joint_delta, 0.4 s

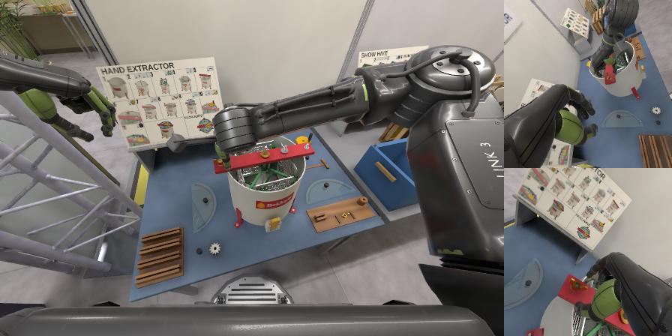R joints 107 11 -100 112 60 -75 95, 438 79 1037, 8 5 -100, 96 25 9, 32, tips 15 15 124, 15 80 125, 6 44 73, -10 39 64, -21 38 58. L joints 111 80 -72 113 117 -87 -8, 359 299 1194, 0 0 -100, -64 77 0, 15, tips 15 -32 124, 23 -62 125, 6 -62 125, -10 -40 66, -22 -39 60. Torso joints 432. Base. Camera 99 2 1396, 64 0 -77, 0 -100 0

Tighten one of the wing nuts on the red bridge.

R502497503501510494498501t500500500i500501500m500500501r500501502l500501501 L500500500500500500500501t500500500i500500500m500499500r500500500l500500499 B500500500
